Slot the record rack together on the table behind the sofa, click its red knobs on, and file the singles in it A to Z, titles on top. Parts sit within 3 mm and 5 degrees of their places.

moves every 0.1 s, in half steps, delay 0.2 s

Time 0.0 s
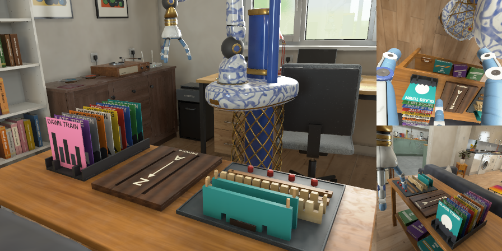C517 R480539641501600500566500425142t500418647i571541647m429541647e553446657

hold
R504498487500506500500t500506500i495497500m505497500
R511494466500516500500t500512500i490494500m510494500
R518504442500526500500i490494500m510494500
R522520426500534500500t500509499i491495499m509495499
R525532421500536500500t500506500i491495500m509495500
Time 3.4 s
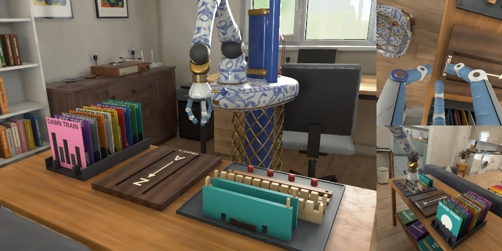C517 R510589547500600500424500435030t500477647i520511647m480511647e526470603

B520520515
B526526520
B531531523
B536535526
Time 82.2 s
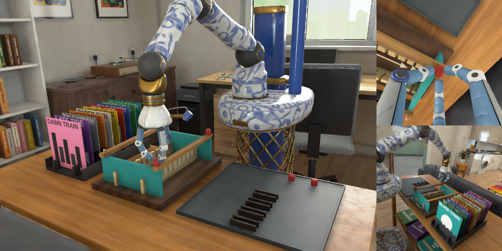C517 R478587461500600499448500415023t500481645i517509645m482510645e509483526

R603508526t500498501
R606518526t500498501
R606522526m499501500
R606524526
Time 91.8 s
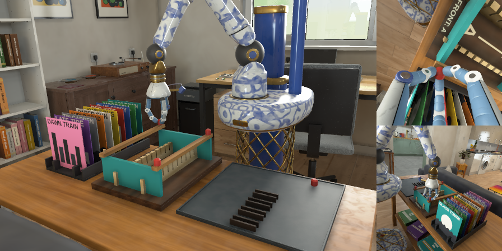C517 R470588553500600500447500415014t500486646i514508646m487508646e514460571

hold
hold
R500504500500498500500t500510495i486491491
R500510500
R500516500
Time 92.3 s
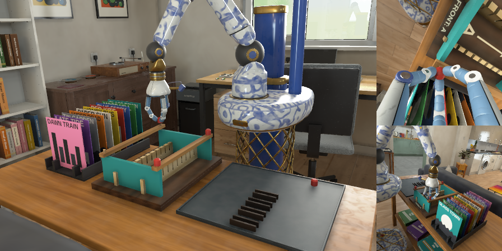C517 R470587553500600500447500415014t500486646i514508646m487508646e514459572

R500516500
R500510500i486493492
hold
hold
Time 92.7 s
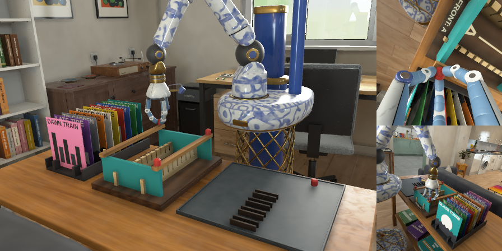C517 R470589553500600500448500415014t500485646i513507645m487508646e513460571

R502496499
R502486499i487494494m516491490
R500486500
R500490500
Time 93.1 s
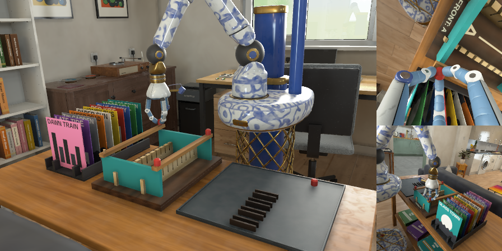C517 R470589553500600500448500415014t500485646i513507645m487508646e513460571

hold
Rm515491491
Ri485493492
hold
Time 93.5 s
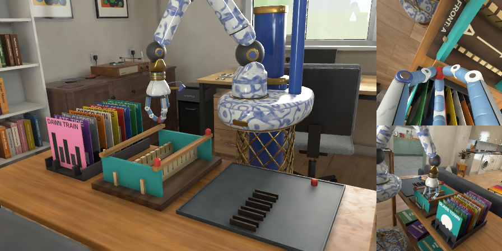C517 R470587552500600500448500415014t500485646i514508645m487508645e515459571

hold
R499504498
R499510498
R500516500
R500516500
R500510500
hold
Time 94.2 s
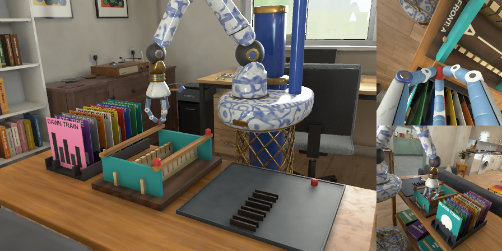C517 R470589552500600500448500415014t500485646i514508645m487508645e513460571

hold
R500490500
R500480500
R500482500
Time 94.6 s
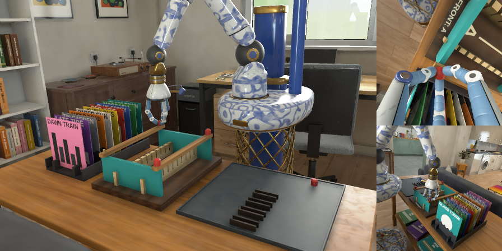C517 R470590552500600500448500415014t500485646i514508645m487508645e513460571

hold
R500498500
hold
hold
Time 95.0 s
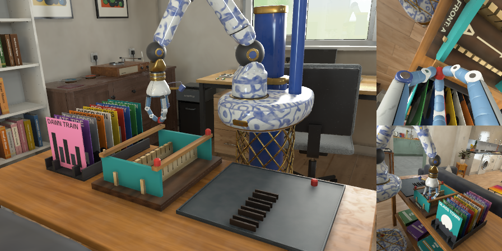C517 R470587552500600500448500415014t500485646i514508645m487508645e515459571

hold
R499504498
R501510497
R501514497
R502516499
R500510500
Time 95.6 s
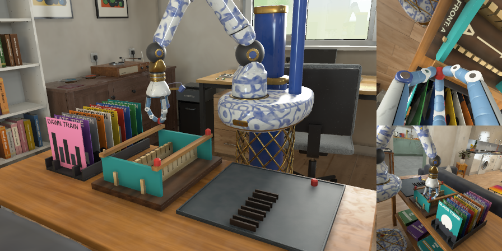C517 R470588552500600500448500415014t500485646i514508645m487508645e513460571

hold
hold
R500496500
R500486500
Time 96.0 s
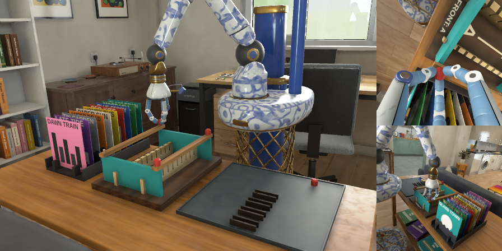C517 R470589552500600500448500415014t500486645i514508645m487508645e513460571

R500486500
R500490500
hold
hold
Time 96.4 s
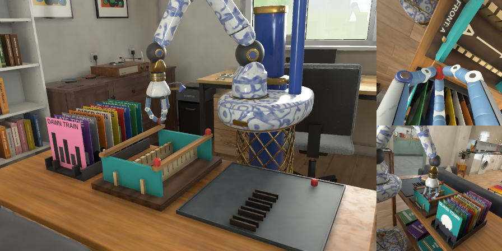C517 R470587552500600500448500415014t500485645i514508645m487508645e515459571

hold
R501506502
R502510504
R502514504
R501516502
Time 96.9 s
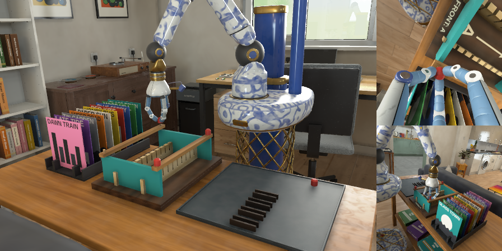C517 R470588552500600500448500415014t500485645i514508645m487508645e514459571

R500510500
hold
hold
R498502501t500516492i478488486m522486484
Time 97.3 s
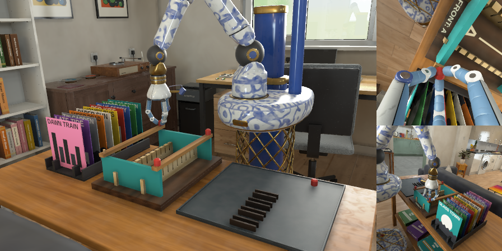C517 R470590552500600500448500415014t500485646i514508645m487508645e512460571

R498504501t500521488i472485480m528483478
R500508500
R500514500t500521488i472485480
R500516500
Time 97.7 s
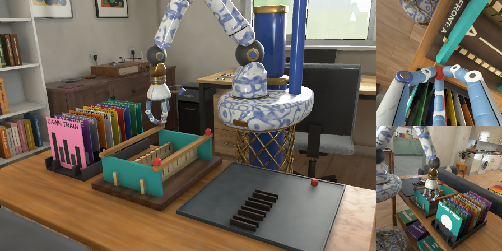C517 R470591552500600500448500415013t500486645i513508645m487507645e512461571

R500520500i473485480m528485479
hold
Rt500523486i472484479m528484479
Rt500524485i470483478m529484478
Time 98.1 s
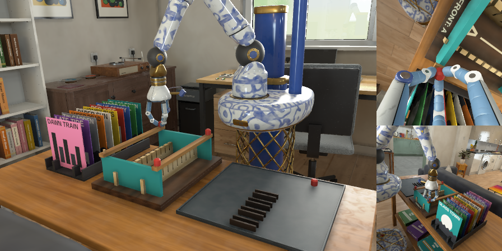C517 R470592552500600500448500415013t500486645i513507644m488507644e511461570

Rt500525484i470483477m529484477
Rt500519489i476486484m523487484
R500512500t500507497i491495496m509495496
R500508500t500499500i500500501m500500501
R500506500t500499500i501500500m499500500
R500502500t500498500i501501500m499501500
R500496500t500498500i501501499m499501499
R500488500t500496500i502501499m497502499
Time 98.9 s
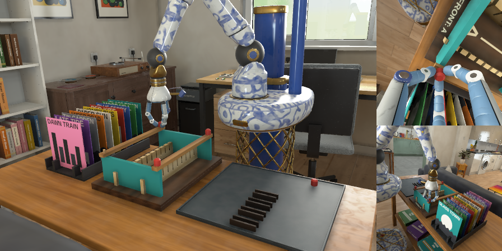C517 R470593552500600500448500415018t500484645i515509645m486508645e511462570

R500474500i502501499
R505462497t500498500m498501500
R526456486t500498500i502501501m498501501
R548456471t500498501i502501502m498502502
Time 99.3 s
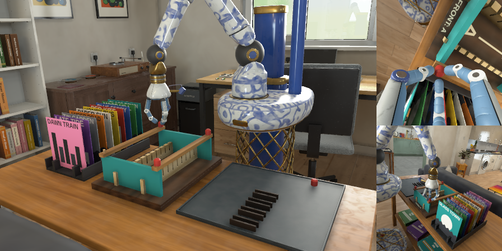C517 R470587552500600500448500415023t500480645i517510644m483509644e515459571

R570468457t500497501i502501502m497502502
R584484449
R589496446
R591502446i501501500
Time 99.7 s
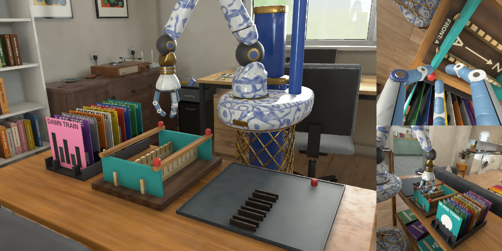C517 R482581545499600500448500415028t500478646i519511646m481511646e524454569

R590506444
R590510444
R591512446
R591514446
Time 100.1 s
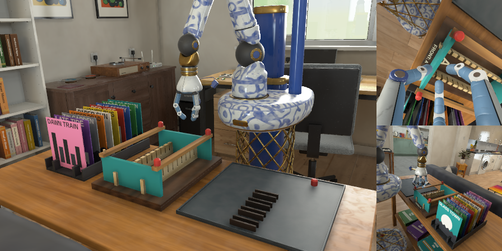C517 R504581532499600501448500415030t500477646i520512646m480511646e536450563

R588516445498500496500
R588518445
R591520446
R591520446
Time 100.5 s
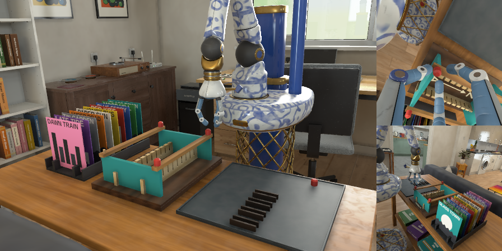C517 R524585520500600501448500415030t500477646i520512646m480511646e540451556

R590522444e508514448
R588524445
R588526445
R589526446
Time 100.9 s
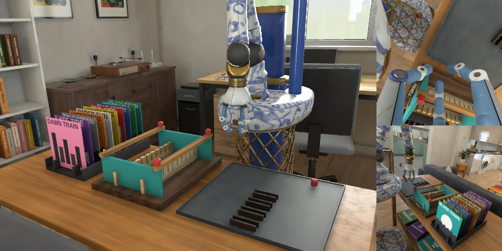C517 R544589509500600501448500415030t500477646i520512646m480511646e543454545

R589526446
R588528447
R586530448
R586532448
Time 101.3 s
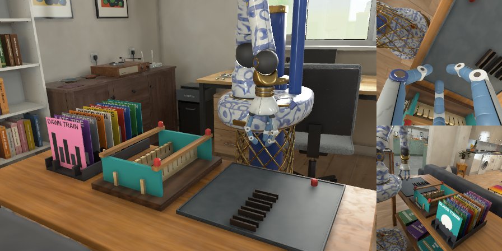C517 R563595497499600501448500415030t500477646i520512646m480511646e552459531

R584534449
R584536449
R579540452
R570542457
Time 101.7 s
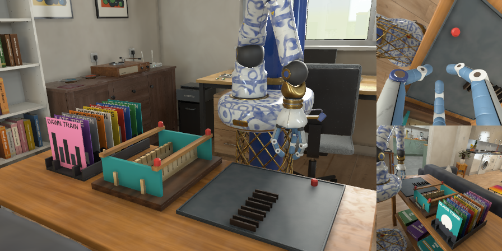C517 R582603486499600501448500415030t500477646i520512646m480511646e564468519

R552538467
R534530479
R518516490
hold
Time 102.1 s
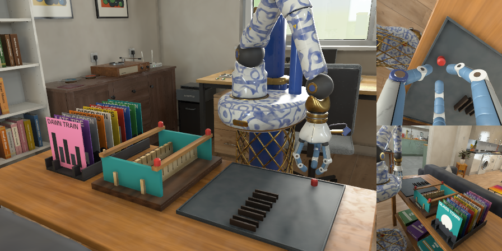C517 R594611479500600501448500415030t500477646i520512646m480511646e572477511

R498500501
hold
hold
hold
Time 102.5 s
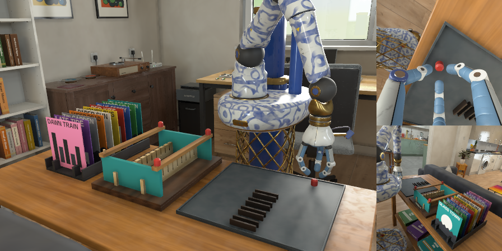C517 R595612479500600500448500415030t500477646i520512646m480511646e573478511

R499520498
R499538498t500502500i498499500m502499500
R500536500t500504500i493496500m504498500
R500524500t500504500i496498500
Rt500504500i496497500m504498500
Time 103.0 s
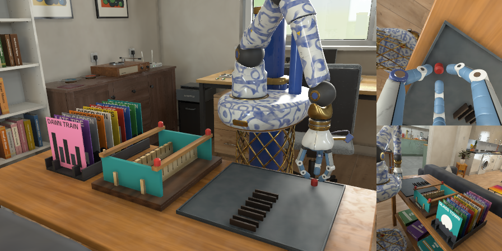C517 R595617478500600500448500415029t500478646i520512646m481511646e575482508

R500502500t500504500i496497500m504498500
Rt500504500m504498500
Rt500502499i496498498m503498498
Rt500507497i491495495m509494495
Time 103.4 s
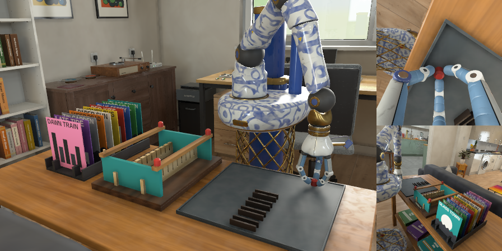C517 R595619478500600500448500415018t500483647i515508647m485509647e575483508

Rt500511494i485492491m515491491
R500498500t500512494i485492491
R500488500
R496476500i486492492
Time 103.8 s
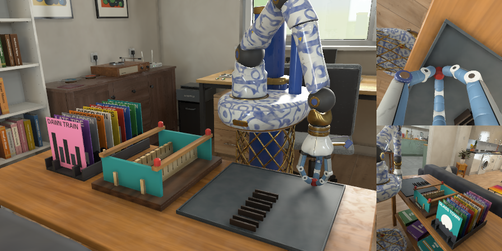C517 R595619478500600500448500415015t500484646i513507646m486508646e575483508

R471458502e461468517
R444448506
R419450506
R405456506
